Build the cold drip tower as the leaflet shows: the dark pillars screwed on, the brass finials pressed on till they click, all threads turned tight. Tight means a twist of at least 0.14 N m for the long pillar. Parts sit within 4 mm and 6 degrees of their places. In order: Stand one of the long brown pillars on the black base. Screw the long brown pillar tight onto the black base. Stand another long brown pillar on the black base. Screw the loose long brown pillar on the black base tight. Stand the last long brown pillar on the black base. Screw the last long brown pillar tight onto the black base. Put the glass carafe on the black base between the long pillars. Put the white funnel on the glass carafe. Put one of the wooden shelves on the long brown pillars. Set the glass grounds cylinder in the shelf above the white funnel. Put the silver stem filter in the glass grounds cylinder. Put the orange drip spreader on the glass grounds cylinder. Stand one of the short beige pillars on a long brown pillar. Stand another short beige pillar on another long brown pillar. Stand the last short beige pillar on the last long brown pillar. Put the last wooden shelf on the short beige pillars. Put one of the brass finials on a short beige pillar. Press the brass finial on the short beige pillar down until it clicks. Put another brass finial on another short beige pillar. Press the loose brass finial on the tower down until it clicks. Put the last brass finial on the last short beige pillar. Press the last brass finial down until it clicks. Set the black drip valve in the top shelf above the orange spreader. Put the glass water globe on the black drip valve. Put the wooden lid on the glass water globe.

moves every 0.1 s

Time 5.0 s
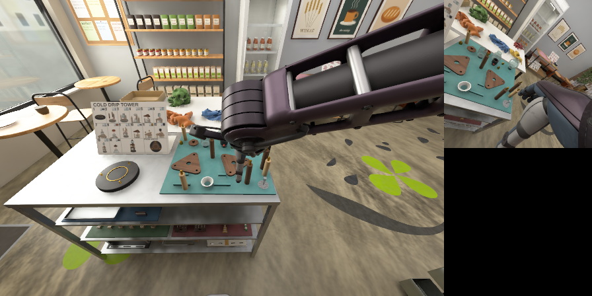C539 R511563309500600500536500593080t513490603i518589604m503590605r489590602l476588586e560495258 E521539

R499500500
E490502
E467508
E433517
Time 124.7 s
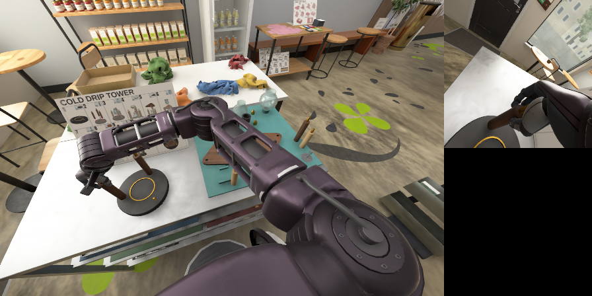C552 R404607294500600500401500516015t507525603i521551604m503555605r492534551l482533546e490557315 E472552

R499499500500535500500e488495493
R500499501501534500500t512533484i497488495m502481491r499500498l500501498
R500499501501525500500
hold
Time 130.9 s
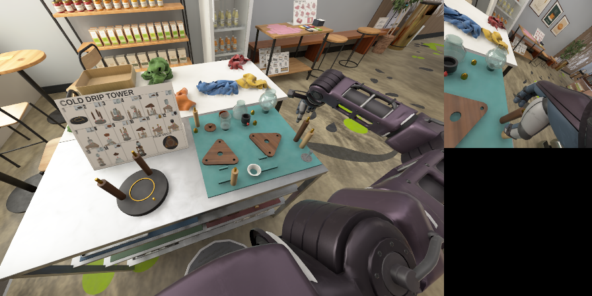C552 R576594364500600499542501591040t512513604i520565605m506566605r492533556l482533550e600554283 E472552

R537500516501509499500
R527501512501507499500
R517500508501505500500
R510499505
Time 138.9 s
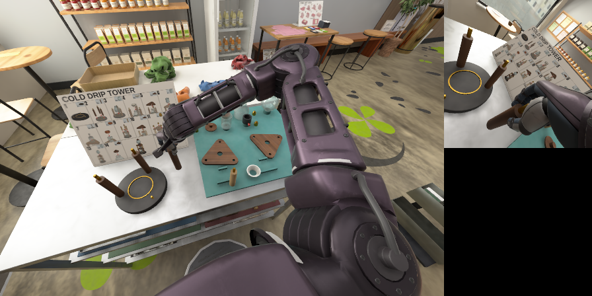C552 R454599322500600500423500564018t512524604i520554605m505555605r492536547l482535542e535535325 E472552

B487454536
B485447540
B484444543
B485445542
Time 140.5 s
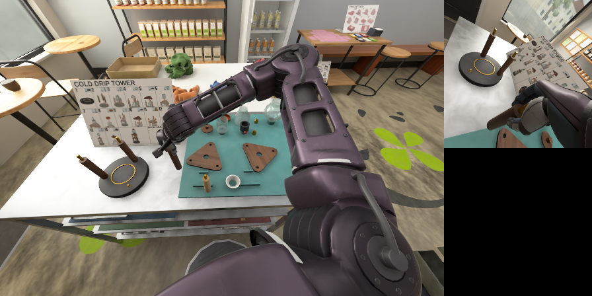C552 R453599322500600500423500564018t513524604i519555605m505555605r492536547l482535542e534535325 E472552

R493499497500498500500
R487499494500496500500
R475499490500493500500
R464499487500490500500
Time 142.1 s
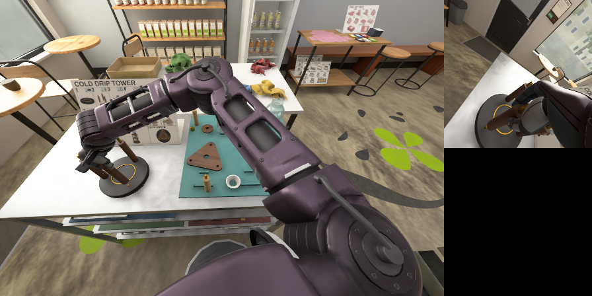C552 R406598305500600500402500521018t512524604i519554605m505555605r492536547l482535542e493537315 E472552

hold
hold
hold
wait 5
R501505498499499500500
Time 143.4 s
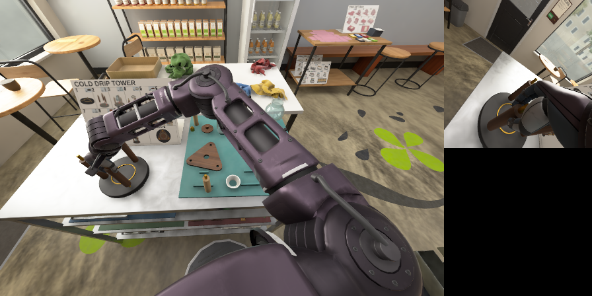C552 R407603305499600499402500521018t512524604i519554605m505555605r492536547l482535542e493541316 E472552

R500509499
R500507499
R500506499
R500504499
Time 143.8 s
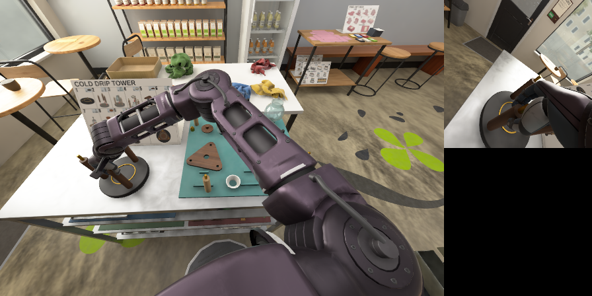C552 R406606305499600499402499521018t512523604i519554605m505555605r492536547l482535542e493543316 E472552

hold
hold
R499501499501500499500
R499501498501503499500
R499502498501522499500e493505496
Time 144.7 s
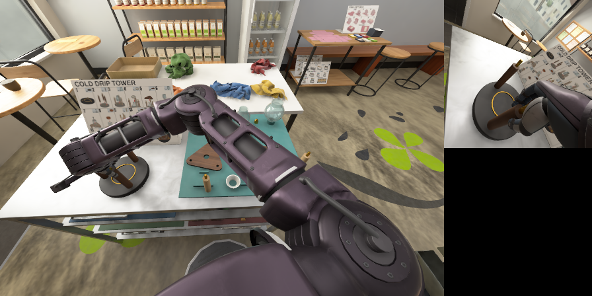C552 R406606305500600500440500580018t510523604i519553605m505555605r492536547l482535542e483549311 E472552

R500501498501511500500t501499500i500501500m500501500
R500501499500484500500t501497500i499504500m500503500
R501501499500463499500t501495500i499506500m500505500e523506517
R501500499500454500500
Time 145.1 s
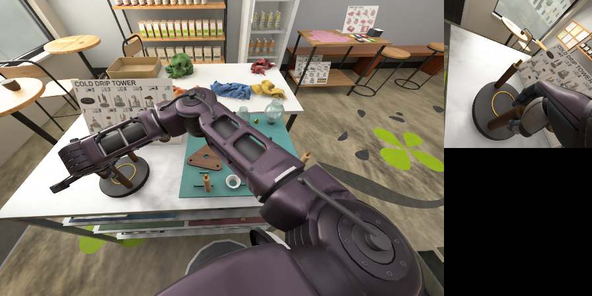C552 R406607305501600500428501569024t511520604i519557605m505558605r492536547l482535542e487551313 E472552

R501500499500452500500i500504500m500502500r500499501l500499501
R500500499500451500500t501499500i501502500m500501500r500500503l501498502
R500499499499453501500t502499500r500499504l500499503
R500499500499454501500i501501500m500501500r500497504l501498504
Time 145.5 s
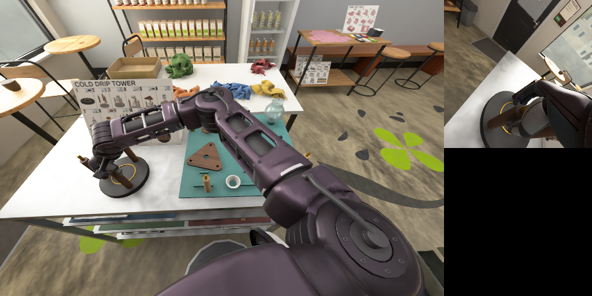C552 R406607305501600500400501505030t511518604i519561605m505561605r492536549l482534544e494553317 E472552

R499499500500456501500r500498505l500499505
R499499499500455500500r500500503
R500499499500453500500t500502500i500498500m500498500r500500503l500500503
R500500498499457500500t500505500i500496500m500496500r500500502e469504479
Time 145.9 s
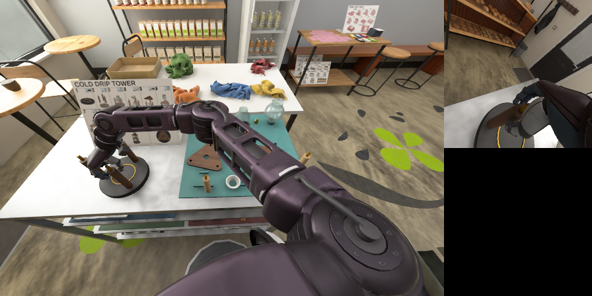C552 R406607305501600500419501441031t512517604i520561605m505561605r492534554l482533549e489560313 E472552

R499500498500464500500i500496500m500496500
R499498498501477501500t500504500i500496500m500496500
R500499498501490500500t500499500i500496500m500496500
R500500500501509500500i500496500m500496500
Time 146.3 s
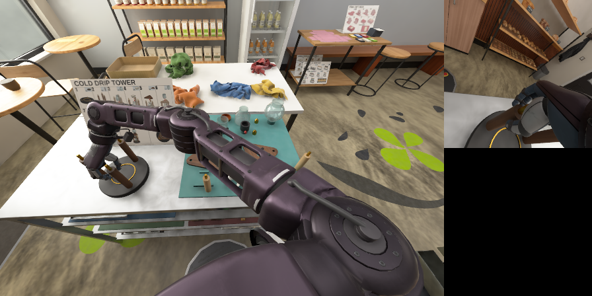C552 R406606305500600500445500416023t513520605i520556605m505556605r492534555l482533550e479559306 E472552

R500500500501530500500t500504499i500499500m500499500
R501499500500542500500t501511498i500498499m500499499r500500498l500500498e537490528
R501499499500544500500t501516496i499496498m500497498l501500498
R500499498500543501500i499495498m500496498r500500497
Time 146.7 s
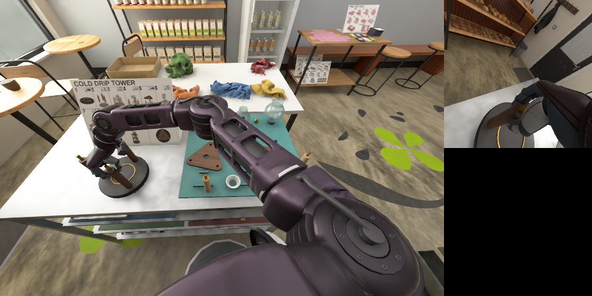C552 R406607305501600501410501456019t512523604i520555605m505555604r492534554l482533549e491555315 E472552

R500499497500542501500t502514497i499493498m500494498l501501498
R500499497499541501500t503513497r500500498e503489503
R499499498500543500500t504513497r500500498l500500498
R499499498500548500500m499493498r500500498l500500498
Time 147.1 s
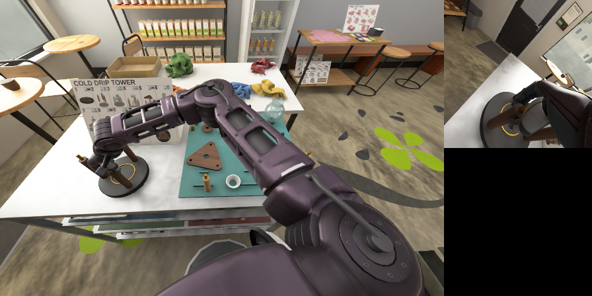C552 R407606305501600500401501517018t510523604i520554605m506555605r492534552l483533547e493548317 E472552

R499499498500552500500r500500498
R499499498501553500500
R499499498501545500500t503508498i499496499m500496498l500500499
R499499498501526500500t500501500i500499500m501500500r500500501l500500501
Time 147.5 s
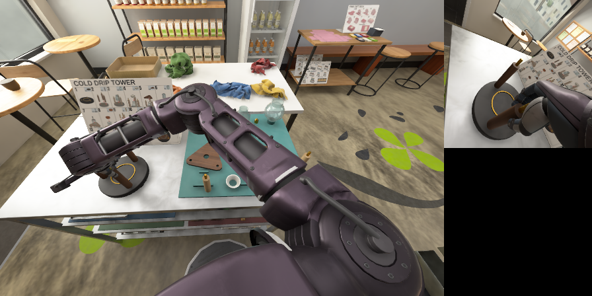C552 R407606305500600500438500578018t511523604i520554605m504554605r492534550l482533545e484548311 E472552

R499499498501503500500t500498500i500502500m501502500l500500501
R499499498500478500500t500496500i500504500m500504500
R500499498500461499500t501496500i500505500m500505500e525511517
R501500500500454499500m500503500
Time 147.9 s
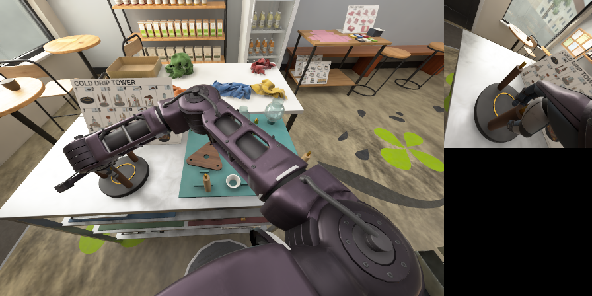C552 R406606305500600500421500561025t510520604i520558605m505558605r492534551l482533546e488550314 E472552

R501501500499454500500t501498500m500502500r500500501l500500501
R501500500499455500500t501499500i500502500m500501500r500500502
R500499500500455500500t502499500m500501500l500500502
R499499500500457500500m500501500r500500502l500500502
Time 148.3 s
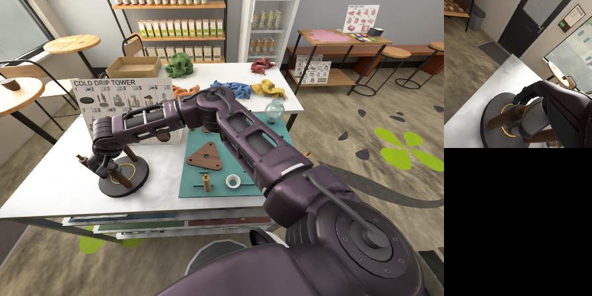C552 R406606305501600500400501498030t511518604i520560605m505560605r492534552l482533547e495553317 E472552

R499500500500457500500m500501500r500500502
R500500499500456500500l500500501
R500500499499455500500t500505500i500496500m500495500r500500502l501500502e473510481
R500500498499459500500m500495500
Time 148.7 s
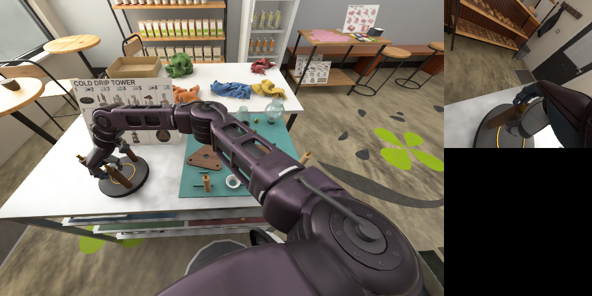C552 R406606305501600500422500437030t512518604i520560605m505560605r492534554l482533549e488560312 E472552

R499500498500468500500
R500500498501480500500t500499500i500496500m500495500
R500499498501494500500i500496500
R500499500502516500500e518497516
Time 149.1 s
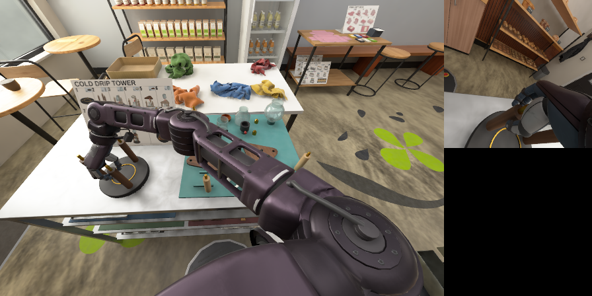C552 R406607305500600499445500417023t512519605i520555605m505554605r492534556l483533550e479560306 E472552

R500500500501535500500t500505499i500501500m500500499
R502500499500543500500t501511498i499499499m500498498r500500498l500500498
R501499499500544501500t501516497i499496499m500495498
R500499498500543501500t502515497i499494499m500493498r500500497l500500498e516474512
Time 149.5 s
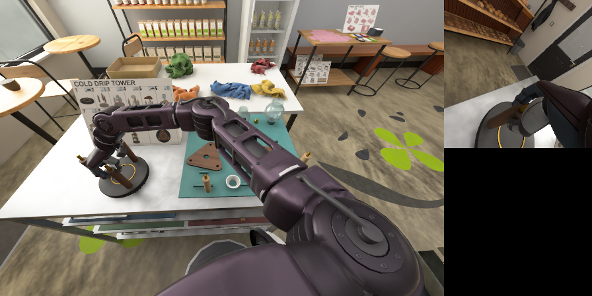C552 R406607305501600501408501460019t512522604i520555605m505554604r492534554l482533549e492556316 E472552

R500499497500542501500l500500498
R500500497500541501500t503514496i499493498m500492497r500500498
R500500497500544500500r500500498l500500498
R499499498500548500500t504514496r500500498l500500498
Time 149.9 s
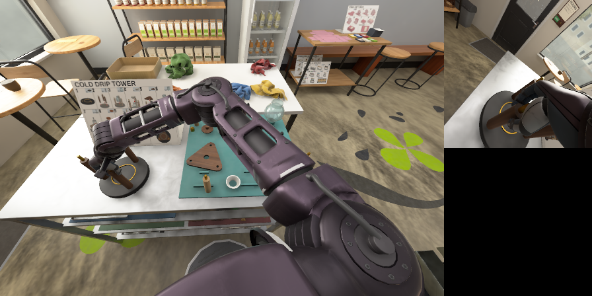C552 R407607305501600500403501523018t511523604i520554605m506554605r492533552l482533547e493547316 E472552

R499499497500552500500i499493498r500500498
R499499497501553500500
R499499497501540500500t505514496r500500498l500501498
R499499497501519500500
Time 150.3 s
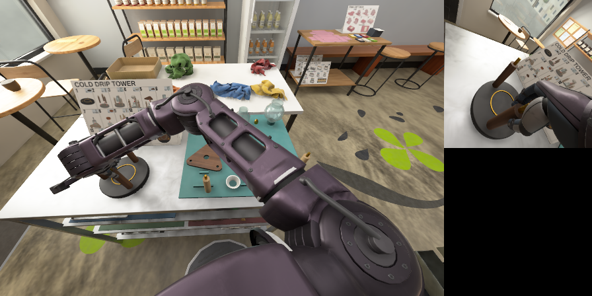C552 R407607305500600500440500580018t510523604i520554605m506553605r492533550l482534545e483548310 E472552

hold
Rr499501499l500501499
Rt505513496m499492497e504522503
R499499497500500500500t502506499i500497499m499496499r500501500
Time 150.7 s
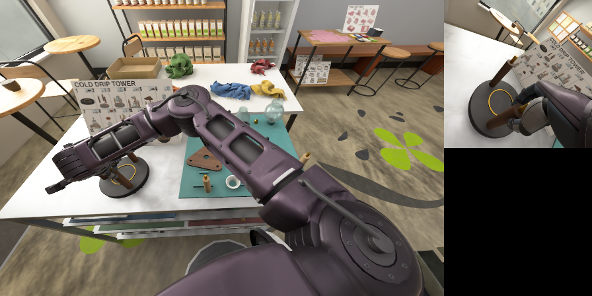C552 R407607305500600500444500583018t511523604i520554605m506553605r492534548l482535543e482548309 E472552

R499499497500501500500t500499500i500501500m500501500r501499501l500499500
R499499498500489500500t500498500i500502500m501502500
R499499498500470499500t500496500i500504500m501504500
R500500498499457499500t501495500i500505500m500506500r500500502l500500501
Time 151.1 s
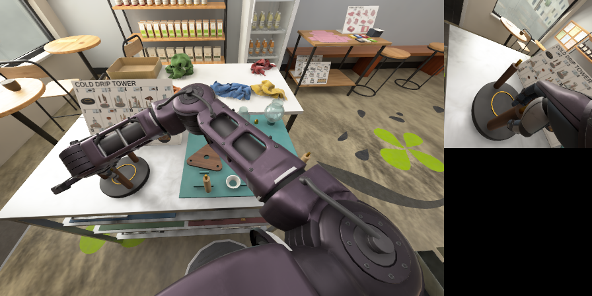C552 R406607305500600501429500570023t511521604i520556605m506557605r493533549l482534543e486548312 E472552

R501500499499453500500t501496500i500505500m500506499r499500502l500500503e526520517
R501500500500453500500m500504500r499500504l500499502
R500500501500454500500t501500500m500501500l501499505
R499499500499456500500
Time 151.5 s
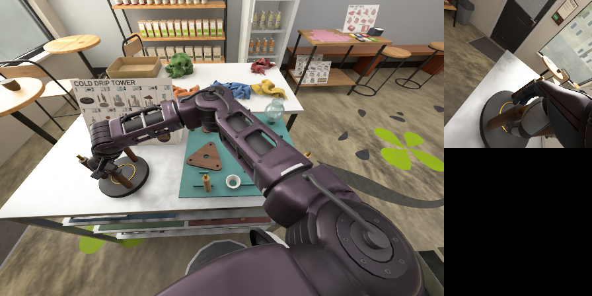C552 R406606305501600501400501508032t512517604i520561605m506562605r492533552l482533546e494552317 E472552

R499499499499457500500r500500502
R500499499500456500500
R500500499500454500500l500500501
R500500498500456501500t501505500i500496500m500495500r500501501
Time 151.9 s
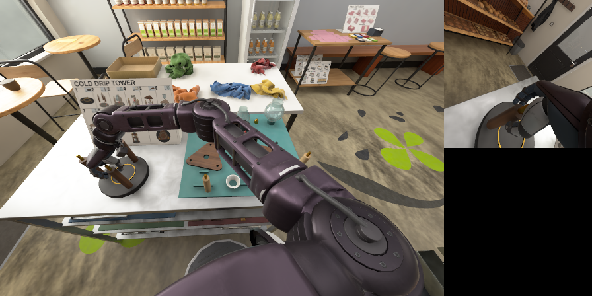C552 R406606305501600500416501446031t512518604i520561605m506561605r492533554l482533549e490560314 E472552

R499500498500461501500e467499476
R500500499500471500500i500496500m500495500
R500499499500485500500t500499500i500496500m500495500
R500500499501501500500i500496500
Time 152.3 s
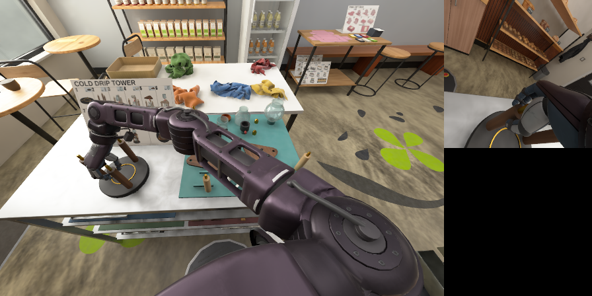C552 R407606305500600499446499416023t513520605i520557605m506556605r492534555l482533550e479559305 E472552

R500500500502522499500t499501500i500500501m499500500
R500500500501537499500t500507499i499500500m500499499
R501499499501543501500t501513497i499496499m500496498r500500498l500500498e535490526
R501499499501545501500t501517496i499493498m500493498
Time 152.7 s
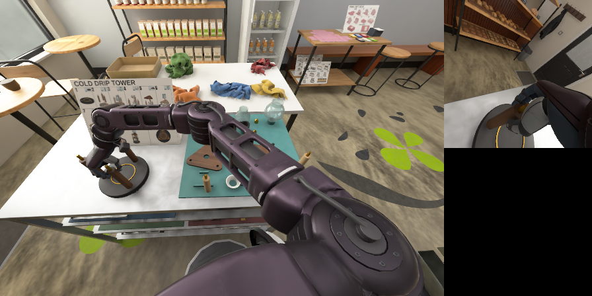C552 R406606305501600501414501448020t512522604i519555605m505554605r492534555l482533550e490558314 E472552

R500499497500543501500t502515496r500500497l501500498
R500499497499542501500i499493498m499493498l501500498
R500499497500541501500t504514496r500500498
R499499497500545500500t505514496r500500498l500500498
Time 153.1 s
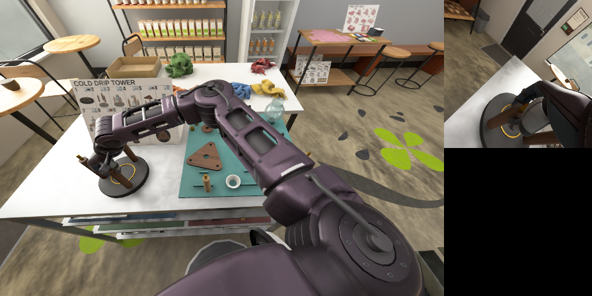C552 R407606305501600500400501509018t510523604i519554605m505553605r492534552l483533547e494548317 E472552

R499499497500551500500m500493497r500500498l500500498
R499499497501553501500
R498498497502552501500t504512497m500494497r500500498
R498498497501537500500t502505499i500497499m500497499r500500499
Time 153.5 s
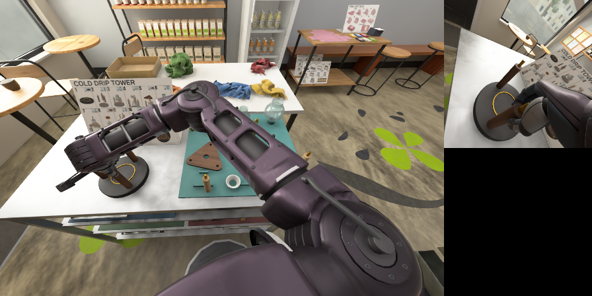C552 R407606305500600499434500575018t511523604i519555605m505553605r492534550l482533545e485548311 E472552

R498498497501516500500t500499500i500501500m500501500r500500501l500500501
R499499497501489500500t500497500i500503500m500503500
R499499498500466500500t501496500i500505500m500504500
R500499499500455499500t501495500i500506500m500506500r500500502l500500501e527516518
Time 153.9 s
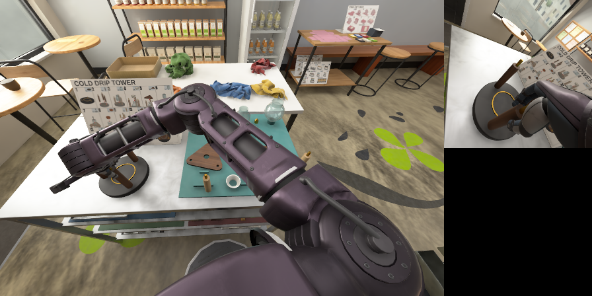C552 R406606305500600500427500569024t510520604i519557605m505557605r492534551l482533546e486548313 E472552

R501500500500452500500t502497500i500504500m500506500r500500503l500500502
R501501500500452500500m500504500l500500502
R500500499500454500500m500501500r500500503l500500502
R499499500500456501500
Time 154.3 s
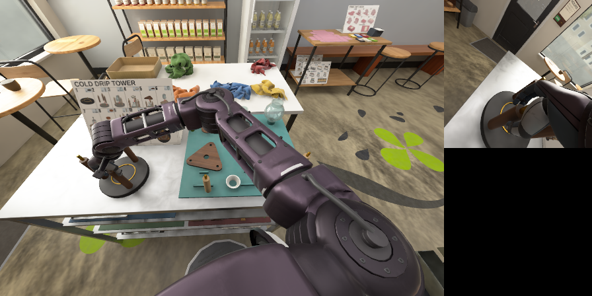C552 R406607305501600500400501506031t512518604i519561605m505562605r492533554l482533548e494554317 E472552

R499499500500456501500l500500501
R500499500500455500500l500500501
R500500499500454500500
R499500498500457500500t501504500i500495500m501495500
